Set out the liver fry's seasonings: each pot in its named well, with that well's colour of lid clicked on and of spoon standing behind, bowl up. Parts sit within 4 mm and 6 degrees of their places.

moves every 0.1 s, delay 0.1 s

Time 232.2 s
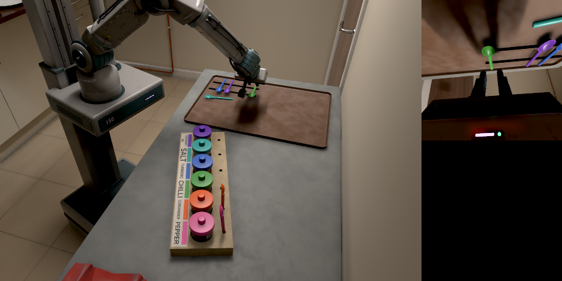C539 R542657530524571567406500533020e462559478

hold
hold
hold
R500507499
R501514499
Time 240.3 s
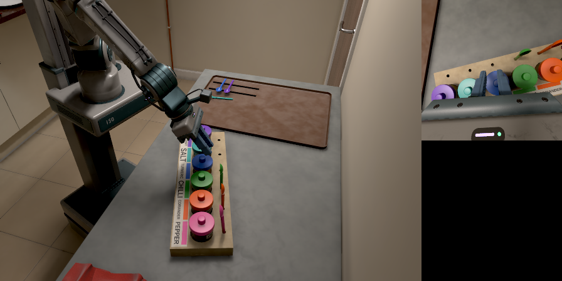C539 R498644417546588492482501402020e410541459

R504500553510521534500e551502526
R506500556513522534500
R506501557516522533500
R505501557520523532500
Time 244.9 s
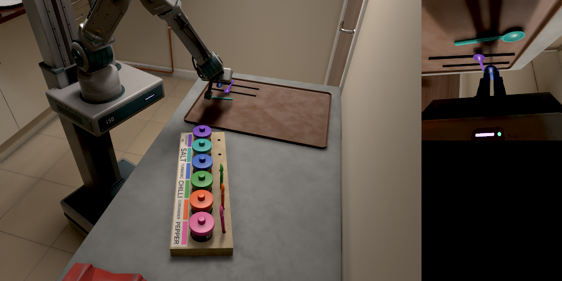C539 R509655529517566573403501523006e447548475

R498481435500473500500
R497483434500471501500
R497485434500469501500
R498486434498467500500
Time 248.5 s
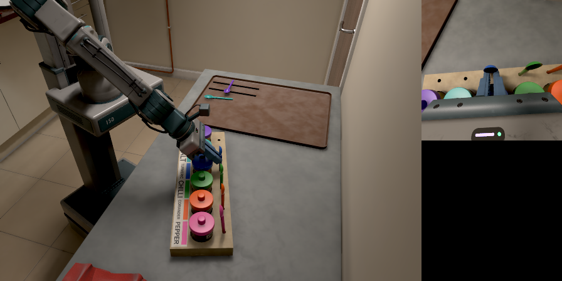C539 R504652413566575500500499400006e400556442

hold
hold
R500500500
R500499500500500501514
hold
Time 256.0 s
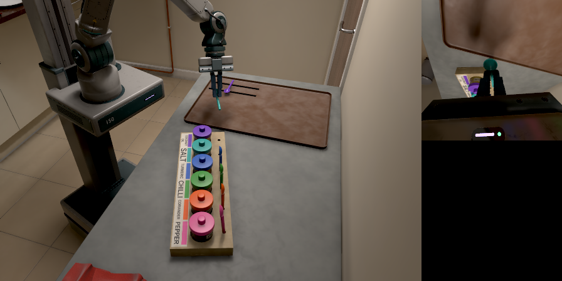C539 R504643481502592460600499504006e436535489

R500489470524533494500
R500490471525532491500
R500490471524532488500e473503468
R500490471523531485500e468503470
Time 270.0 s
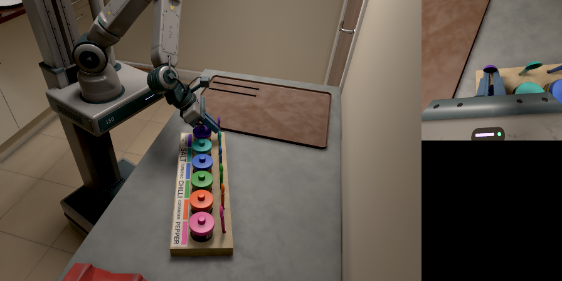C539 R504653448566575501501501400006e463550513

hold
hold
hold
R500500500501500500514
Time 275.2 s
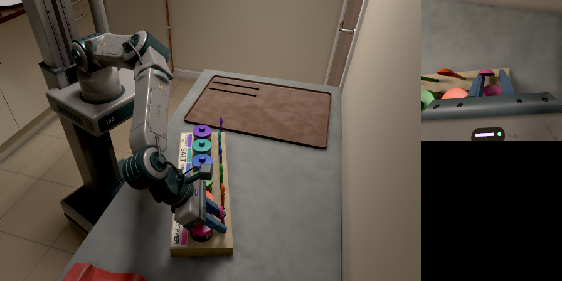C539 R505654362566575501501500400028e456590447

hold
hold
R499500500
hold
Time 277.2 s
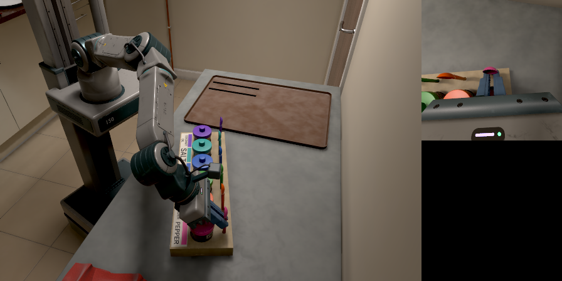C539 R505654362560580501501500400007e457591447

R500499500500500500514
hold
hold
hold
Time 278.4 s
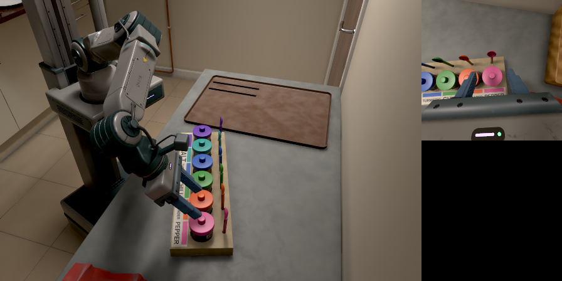C539 R487631362559580500501500400075e450575449

R477482500500500500535
R489495500
hold
hold
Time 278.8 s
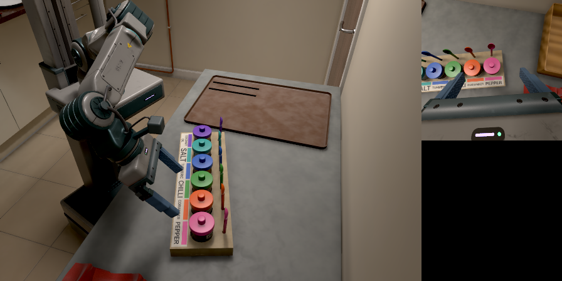C539 R480626362560580500501500400110e448572449

hold
R500500500
R501500500500500500460
R504499500500500500460
R509501500500500500460
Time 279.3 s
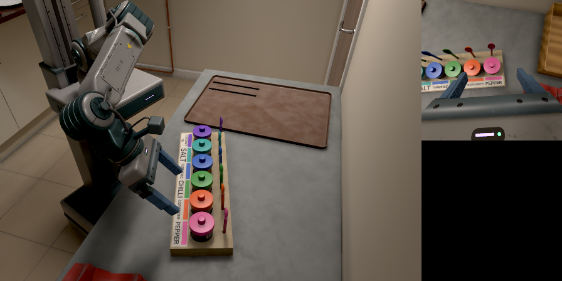C539 R481626362559580500501500400070e448572449

R519513500500500497460
R529527501500500494460
R535537501501500491460
R534539501500500489488e511523495
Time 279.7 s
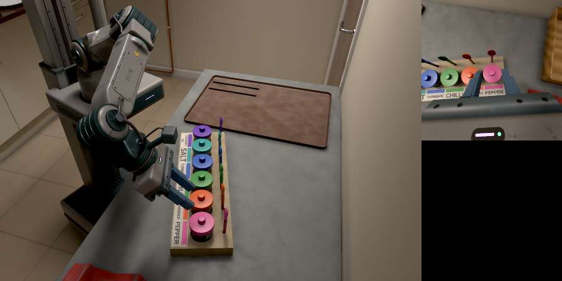C539 R491635362565576501501500400030e451577448

R524533500500500492500
R514523500500500496500
R506510500
hold
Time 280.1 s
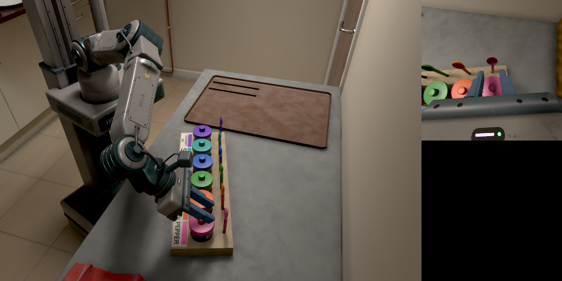C539 R498645362571571501501500400028e453584447

hold
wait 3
R506507501
R512513501
R517518501
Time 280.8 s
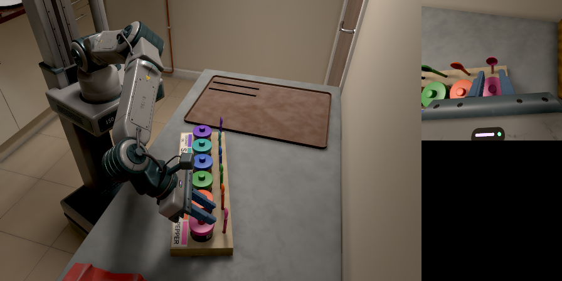C539 R501648362571571501501500400028e454585447

R517516500
R513513500
R508509500
R504504500
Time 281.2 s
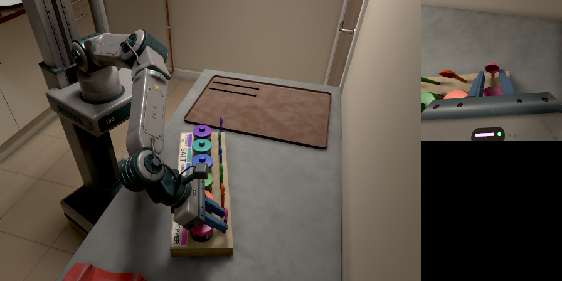C539 R506653362571571501501500400028e456589446

R502502500
hold
hold
R500500500500500500472
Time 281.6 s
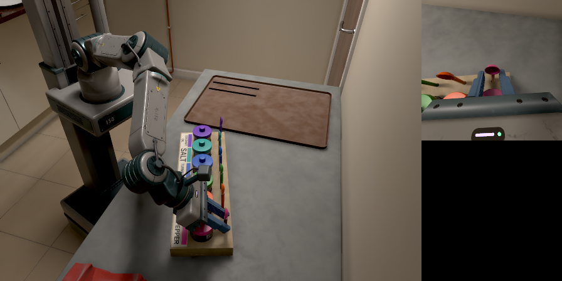C539 R507654362571571501501500400028e456590446

hold
hold
hold
hold
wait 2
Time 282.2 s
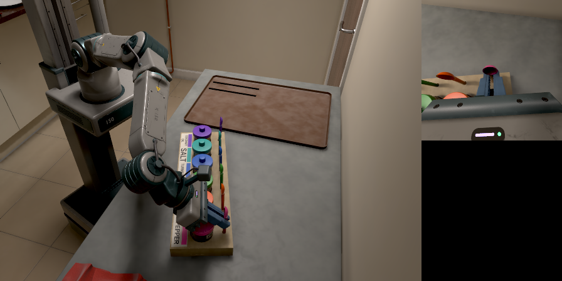C539 R507654362571571501501500400006e456590446

R498500500500499498500
R497500500500498496500
hold
hold
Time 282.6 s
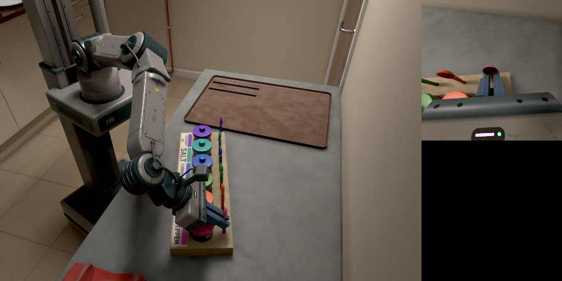C539 R506654362573568502503500400006e454590445

hold
hold
R499500500500500500500
R499500501
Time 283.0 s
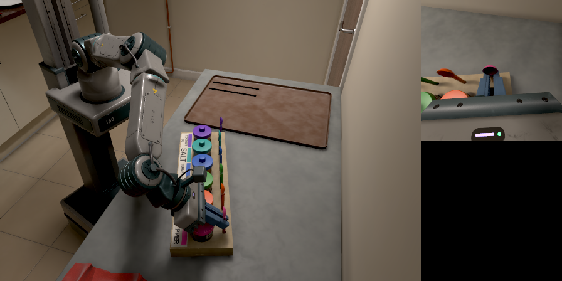C539 R506654362573568502503500400006e455590445

hold
R499501501
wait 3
R500500500
hold
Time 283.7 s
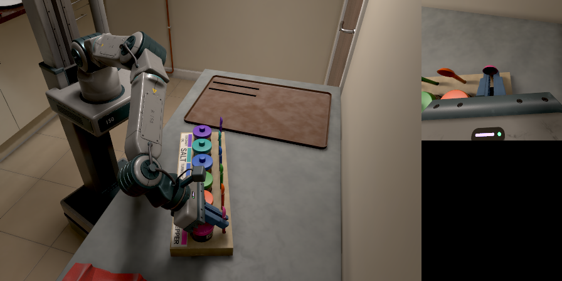C539 R506654362574567502503500400006e455590445

hold
hold
R499500500500500500514
hold
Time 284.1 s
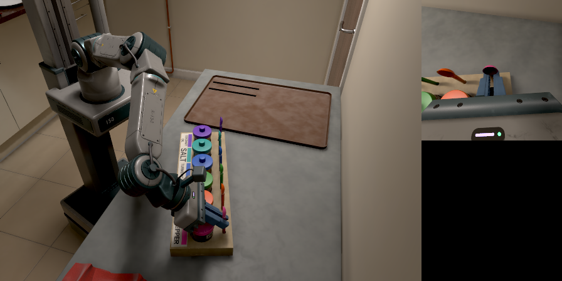C539 R506654362574568502503500400006e455590445

R500500500
hold
R496496500
R489489500
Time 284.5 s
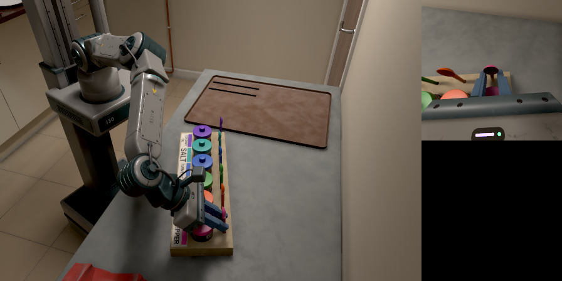C539 R506654362574568502503500400020e454590445

R477475500
R465460499
R458449499500500500540
R456446499500500500540
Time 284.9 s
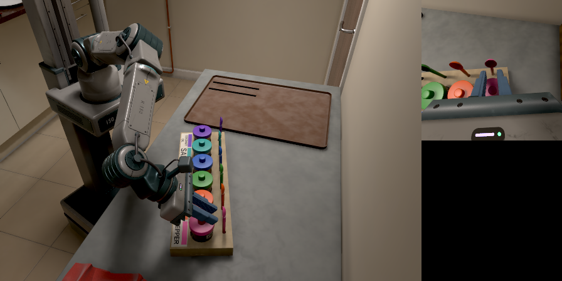C539 R495642362574568502503500400023e450579446

R463455500500500500540
R474472500500500501540
R485489500501499501535
R494498500
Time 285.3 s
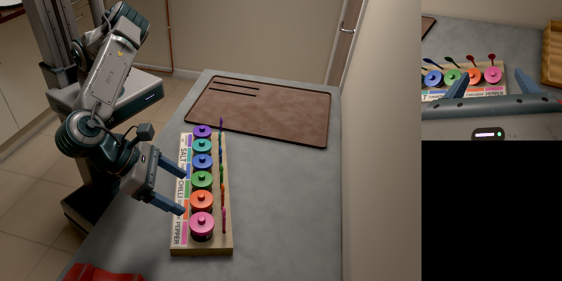C539 R482627362573568501502499400101e445572447

hold
hold
hold
hold
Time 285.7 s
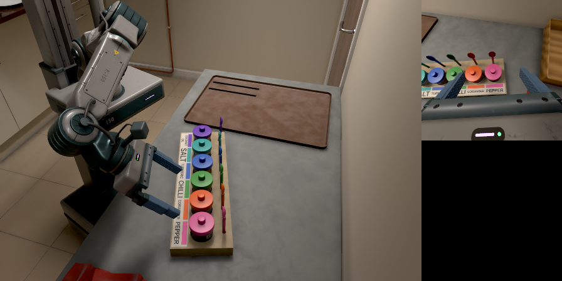C539 R481626362573568503503500400110e444572447

hold
hold
hold
hold
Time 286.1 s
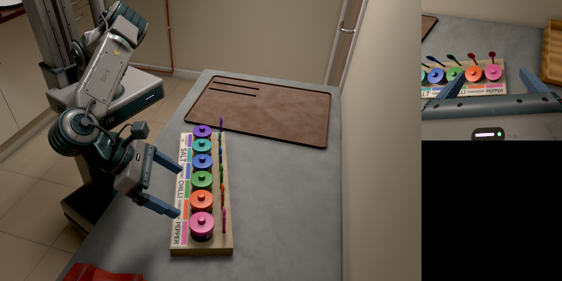C539 R481627362573568503503500400110e445572447

hold
hold
hold
hold
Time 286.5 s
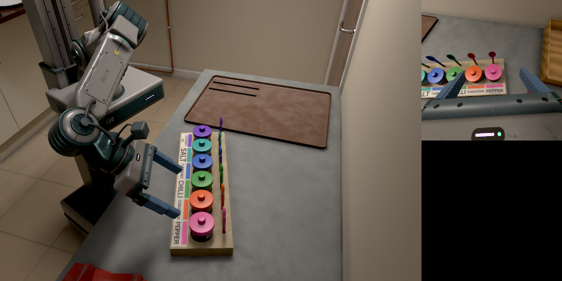C539 R481627362573568503503500400110e445572447

done
